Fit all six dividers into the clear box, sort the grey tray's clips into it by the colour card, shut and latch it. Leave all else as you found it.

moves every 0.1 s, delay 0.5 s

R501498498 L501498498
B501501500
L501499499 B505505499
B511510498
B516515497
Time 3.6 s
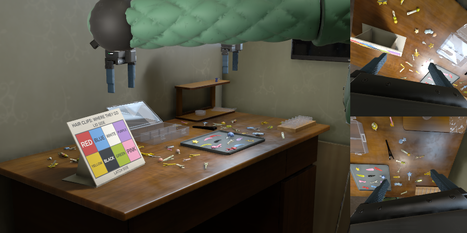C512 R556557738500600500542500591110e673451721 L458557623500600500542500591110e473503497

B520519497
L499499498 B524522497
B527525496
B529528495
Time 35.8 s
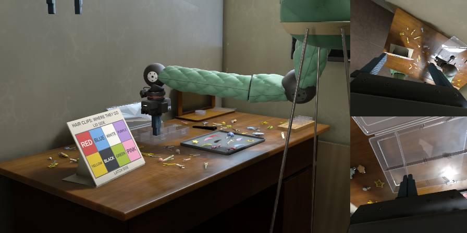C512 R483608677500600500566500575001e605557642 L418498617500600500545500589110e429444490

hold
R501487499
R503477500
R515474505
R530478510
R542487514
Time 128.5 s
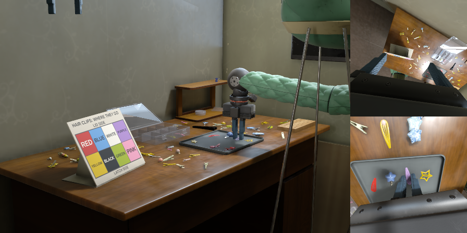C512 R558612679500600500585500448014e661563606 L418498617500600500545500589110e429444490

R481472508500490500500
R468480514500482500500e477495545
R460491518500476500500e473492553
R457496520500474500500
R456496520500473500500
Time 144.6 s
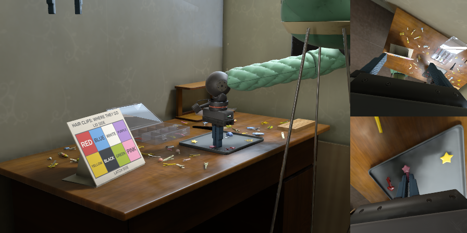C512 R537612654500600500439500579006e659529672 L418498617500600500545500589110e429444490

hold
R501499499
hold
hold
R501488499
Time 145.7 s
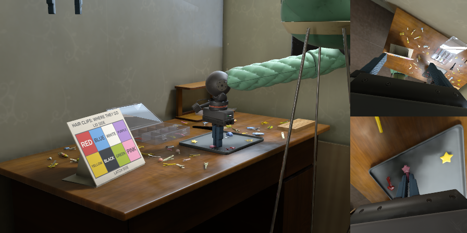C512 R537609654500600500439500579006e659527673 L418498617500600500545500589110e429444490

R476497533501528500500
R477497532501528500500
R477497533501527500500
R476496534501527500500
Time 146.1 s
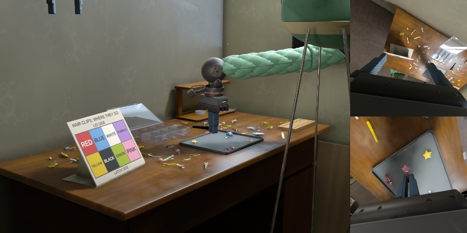C512 R531600662500600499455500589006e655529673 L418498616500600500545500589110e429444490

R476496533500527500500
R477497531500527501500
R478497531501526501500
R482498526501522500500
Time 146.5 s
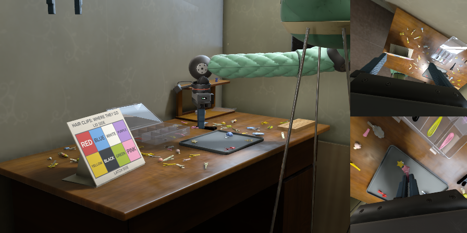C512 R520599676500600500495500600006e645536669 L418499617500600500545500589110e429444490

R485499519501517500500
R491504511501509500500
R496508505
R500506502
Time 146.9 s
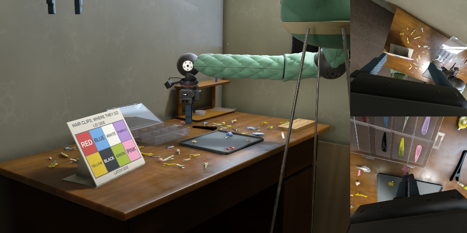C512 R510599691500600499534501594006e633541666 L418499617500600500545500589110e429444490

hold
hold
hold
R500505499
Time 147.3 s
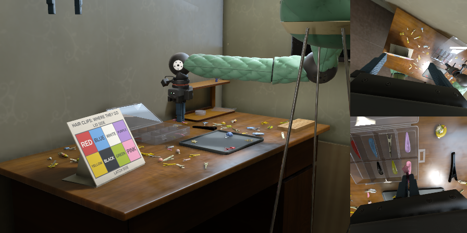C512 R505601699500600500553500585006e627543664 L418499617500600500545500589110e429444489

R500513499
R501518499
R501517499
R501512499
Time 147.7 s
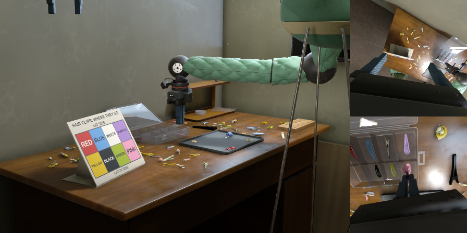C512 R504602699500600500553500585006e627543664 L418498617500600500545500589110e429444489

R501507499500501500510
R501502499500501500506
hold
hold
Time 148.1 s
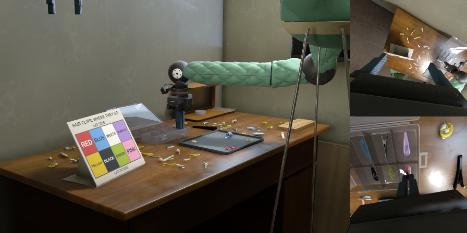C512 R504609699500600500553500585006e626545662 L418499617500600500545500589110e429444489

hold
hold
R501489499
R501478498
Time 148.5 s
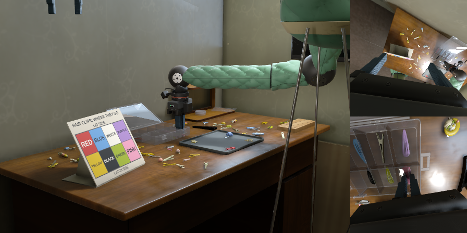C512 R505611699500600500553500585012e626545662 L418498617500600500545500589110e429444489

R504467494500498500500
R509464487500496500509
R518475474500488500500
R527491462500480500500
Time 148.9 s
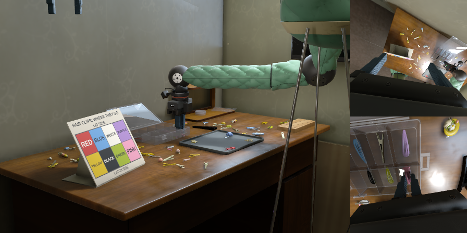C512 R505610699500600500553500585012e626545662 L418499617500600500545500589110e429444490

R531501456500476500500
R532503456500476500500
R532504455500475500500
R530504457499476500500
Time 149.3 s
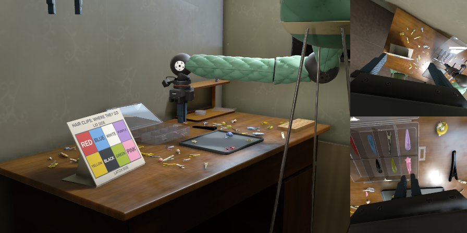C512 R509598694500600500546500589021e633542665 L418499617500600500545500589110e429444489

R530504456499476499500
R531503457500476499500
R531503457500476500500
R530503458499477500500
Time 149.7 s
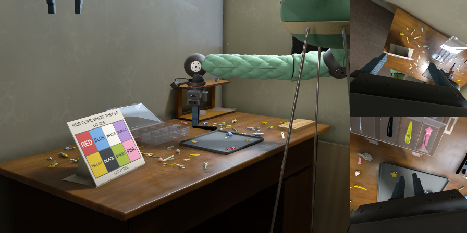C512 R522599675500600501511499599021e649537666 L418498616500600500545500589110e429444489

R526503464499480500500
R522503470500483500500e509496500
R514506481500490500500e504501497
R507508489500496500500
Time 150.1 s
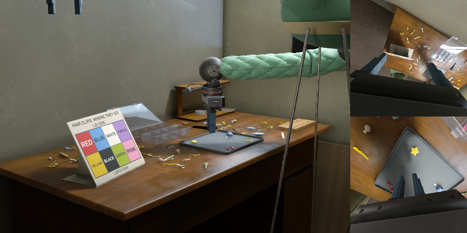C512 R533601659500600501480499598021e657533668 L418499617500600500545500589110e429444490

R502505495
hold
hold
R501499499
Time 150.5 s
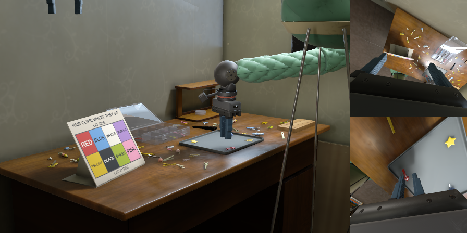C512 R544603645500600500453500588021e666527670 L418498617500600500545500589110e429444490

hold
hold
R501504499
R501509499
R500512499500499500500
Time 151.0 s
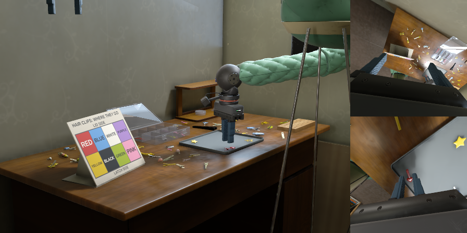C512 R544605643500600500452500588021e667528668 L418499617500600500545500589110e429444490

R500511499
R501509500500500500500
R501506500
hold
hold
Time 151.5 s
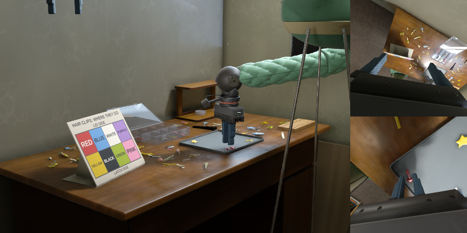C512 R545608643500600500452500588021e666529668 L418498617500600500545500589110e429444490

R500499499500500500497
R500499499500500500496
hold
R500499498500500500497
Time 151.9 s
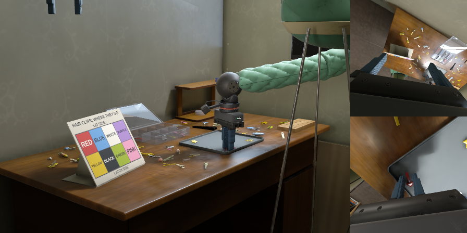C512 R545612644500600500452500587021e666530667 L418498617500600500545500589110e429444490

hold
R500499499500500500497
hold
R501499499500500500497
hold
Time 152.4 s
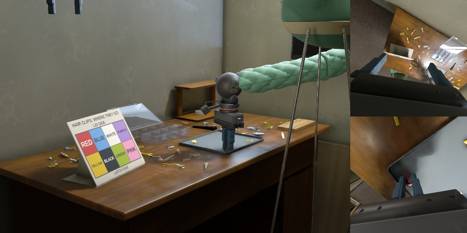C512 R545612644500600500452500587014e666530667 L418498617500600500545500589110e429444490

R501499499501500500497
hold
R501499499500500500500
R501499499500500500508
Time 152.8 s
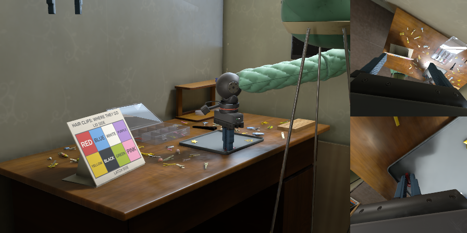C512 R545612644500600500452500588006e666530667 L418498617500600500545500589110e429444490

hold
hold
hold
hold
